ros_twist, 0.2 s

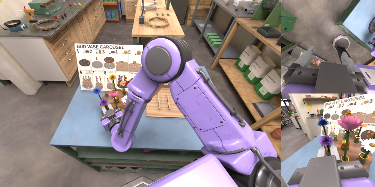R 504 -2 135, 97 16 -18, 17 -98 5, 18. L 374 453 442, 0 0 -100, 0 -100 0, 94. Base. Head -23 50. Camera 122 -29 635, 60 -25 -76, -38 -92 0

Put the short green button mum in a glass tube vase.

right_twist: {linear: {x: -0.194, y: -0.038, z: 0.008}, angular: {x: 0.00, y: 0.00, z: -0.02}}
right_gripper: {position: 0.018}
left_twist: {linear: {x: 0.000, y: 0.000, z: 0.000}, angular: {x: 0.00, y: 0.00, z: 0.00}}
left_gripper: {position: 0.094}
cmd_vel: {linear: {x: 0.000, y: 0.000}, angular: {z: 0.00}}
head: {pan: 0.00, tilt: 0.00}
